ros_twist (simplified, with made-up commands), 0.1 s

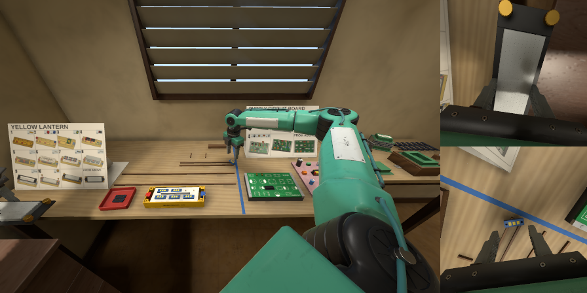R 587 -488 68, 0 0 -100, -100 3 0, 52. L 750 327 127, 0 0 -100, -81 59 -1, 57. Base. Camera 126 -54 548, 66 -50 -56, -61 -80 0

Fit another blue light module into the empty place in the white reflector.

right_twist: {linear: {x: -0.007, y: 0.008, z: -0.062}, angular: {x: -0.05, y: -0.06, z: -0.09}}
right_gripper: {position: 0.052}
left_twist: {linear: {x: 0.000, y: 0.000, z: 0.000}, angular: {x: 0.00, y: 0.00, z: 0.00}}
left_gripper: {position: 0.052}
cmd_vel: {linear: {x: 0.000, y: 0.000}, angular: {z: 0.00}}
